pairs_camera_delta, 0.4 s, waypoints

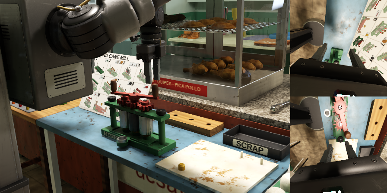R 26 -61 1169, 5 95 30, 55 -28 79, 40. L -251 -100 1428, 5 95 29, 70 -24 67, 70. Base. Camera 557, -5 -95 -30

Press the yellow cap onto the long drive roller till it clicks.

R: position x=+63 y=+139 z=-72 rotation rx=+0.1 ry=+6.9 rz=+2.4 | L: position x=+0 y=+0 z=+0 | base forward=+0 left=+0 turn_left=+0.0
